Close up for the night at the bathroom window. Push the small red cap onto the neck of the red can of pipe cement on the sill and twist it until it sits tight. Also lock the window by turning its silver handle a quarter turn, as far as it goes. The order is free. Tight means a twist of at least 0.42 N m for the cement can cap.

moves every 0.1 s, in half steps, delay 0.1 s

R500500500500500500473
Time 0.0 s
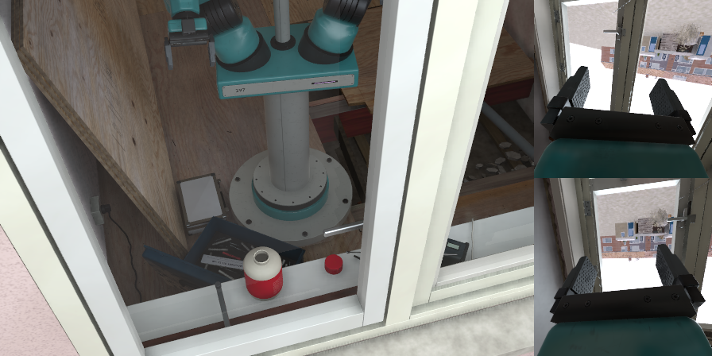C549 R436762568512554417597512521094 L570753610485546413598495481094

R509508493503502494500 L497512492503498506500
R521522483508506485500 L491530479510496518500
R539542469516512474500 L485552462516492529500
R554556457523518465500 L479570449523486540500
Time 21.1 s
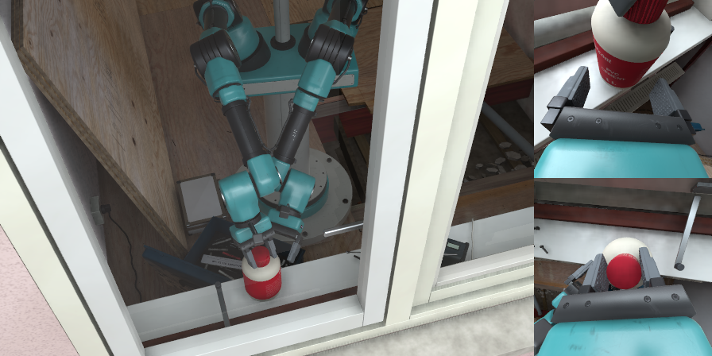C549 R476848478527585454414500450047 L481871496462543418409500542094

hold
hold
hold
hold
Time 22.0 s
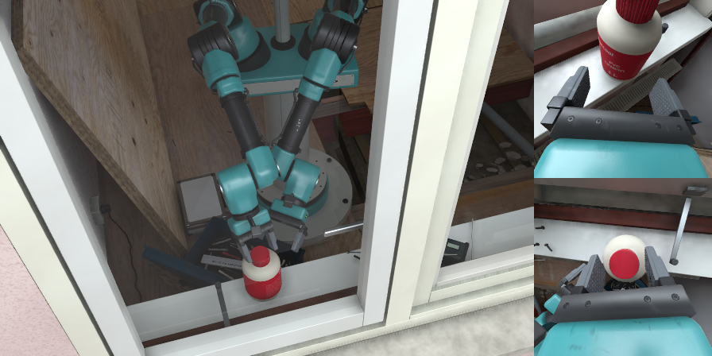C549 R474841480527585454414500450062 L485865502460545420411502545094

R428446554506504501500 L535434507491542464500
R417480559510504501500 L535438497489542460500
R418492553510506501500 L540430487488538456500
R433496543510504501500 L547422480490530456460
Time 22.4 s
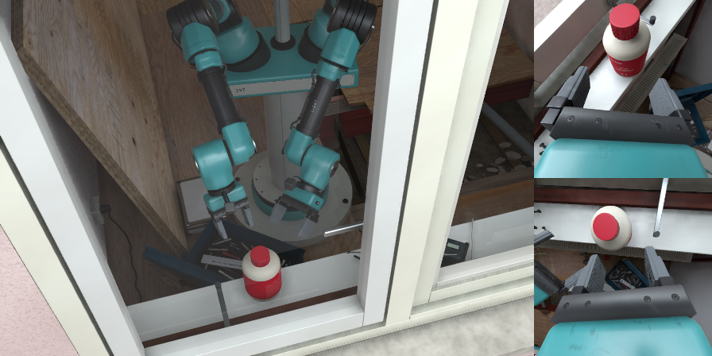C549 R458832492525587457412501452062 L493851502451553430433529568094

R449498533508504501500 L552414473493516465460
R466498524 L555414469496502473460
R482498512502502500500 L555410467499494478462
L553410465501488482500
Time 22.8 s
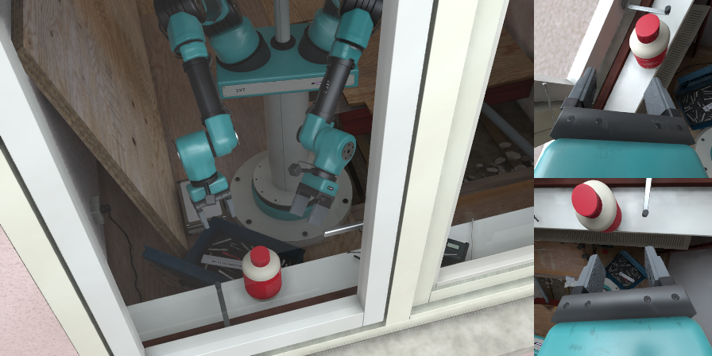C549 R448831499523588459411503455062 L504832496459561432450547573071

L554412461499488482500
R500500500 L551414457495490475500
L548416448489496464500
L542424443484502453500
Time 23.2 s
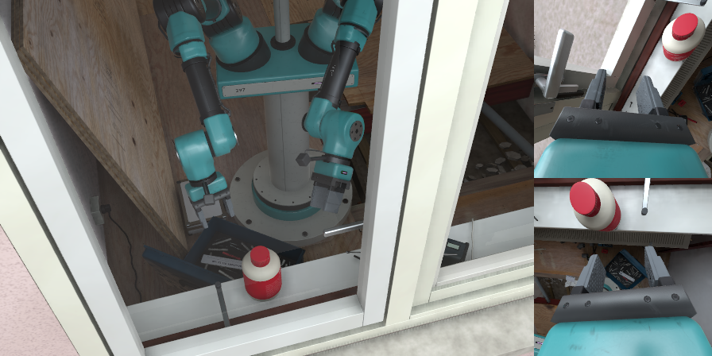C549 R448831499523589460411503455062 L516813488476565428453557568046

L531444450484504453500
L520458460485504460500
L512474471490504470500
L507482481493502479500
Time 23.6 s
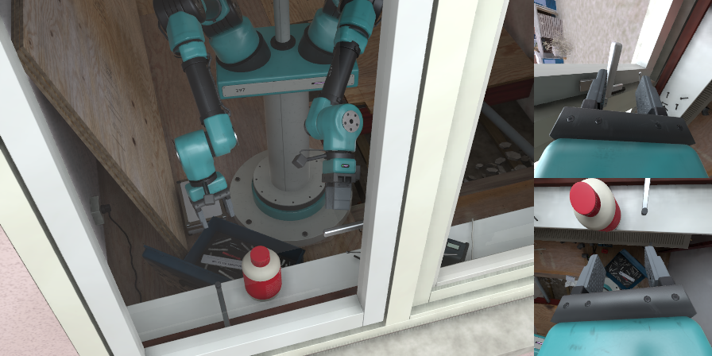C549 R448831499523589460411503455062 L522801478495562422478575562046

L503490490496500487500
L501498496497500495500
hold
hold
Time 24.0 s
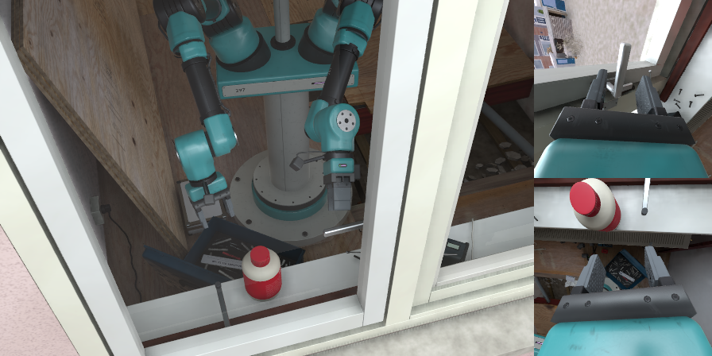C549 R448831499523589460411503455062 L523799476499560420484579560046

L496512483
L495524465
L494534455
L498532453
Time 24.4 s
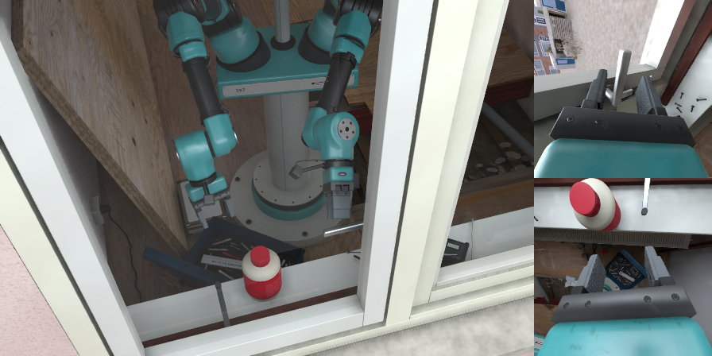C549 R448831499523589460411503455062 L522802472499560420484579560046

L498528459
L498520469500500500460
L498510486500500500460
L501504496500500500460
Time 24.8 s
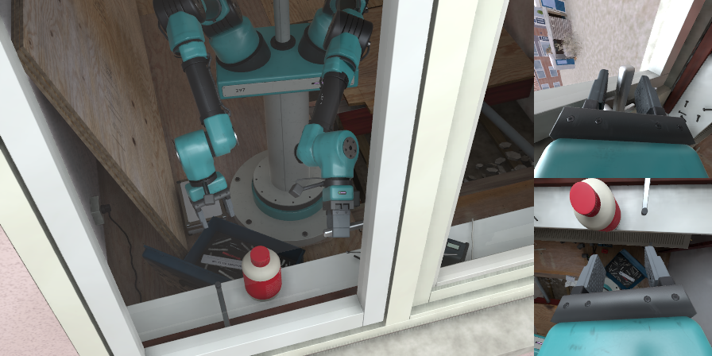C549 R448831499523589460411503455062 L522808464499560420484579560043

L500498500500500500465
hold
hold
L500502500500500498500
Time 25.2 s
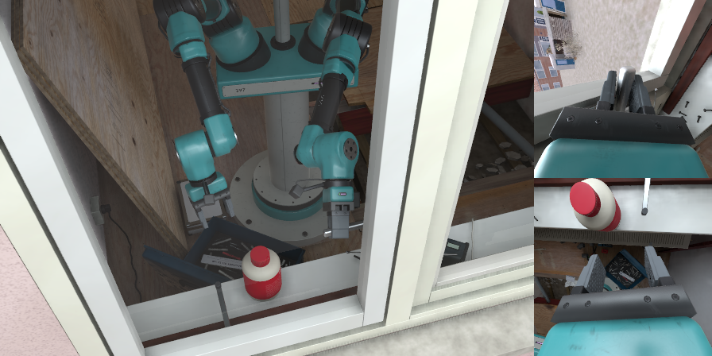C549 R448831499523589460411503455062 L522808463499560420484579560022

L502508502504500488500
L503518506508500473500
L507530507513500451500
L511540508517502436500
R500500500 L517540510520502432500
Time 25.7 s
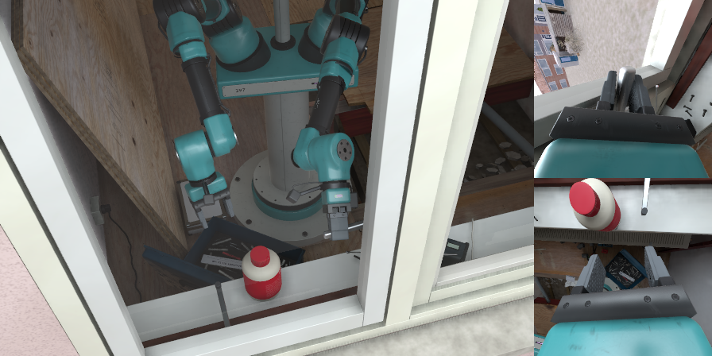C549 R448831499523589460411503455062 L523811464508562422494578562022

L521538511522502432500
L525536512522502432500
L529532512522502430500
L533528513522500430500
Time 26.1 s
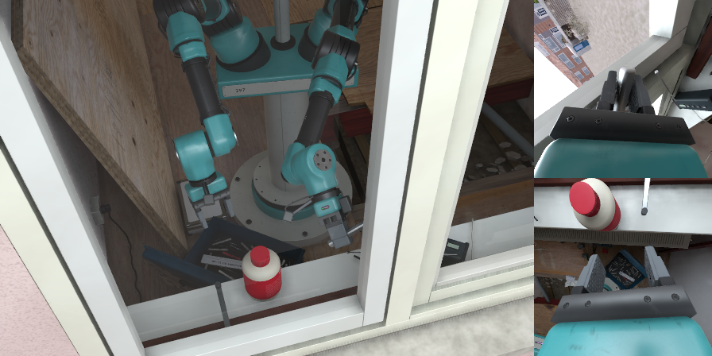C549 R448831499523589460411503455062 L526817465533562428522568569022

L535524513524500433500
L538520513524500433500
L540514514524498431500
L542510516524498431500
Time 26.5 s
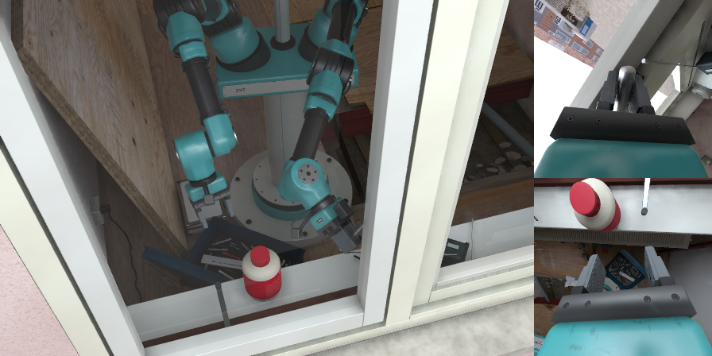C549 R448831499523589460411503455062 L532821466558550435548544576022

L542504516522498432500
R502500500 L538500513521498438500
L533498513519498448500
L525496510516496460500
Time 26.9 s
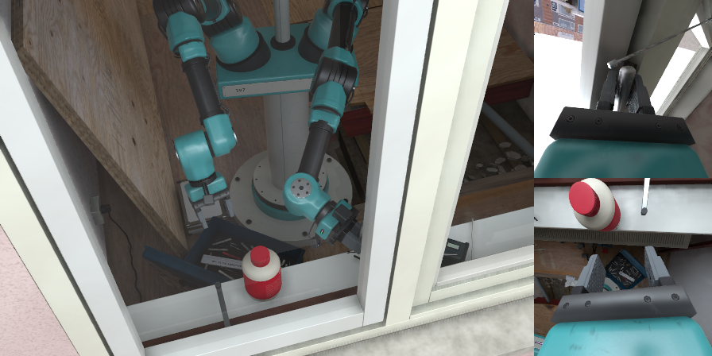C549 R448832499523589460411503455062 L540823468576525440560507580022

L519496509514496470500
L517496508514496474500
hold
R500500500
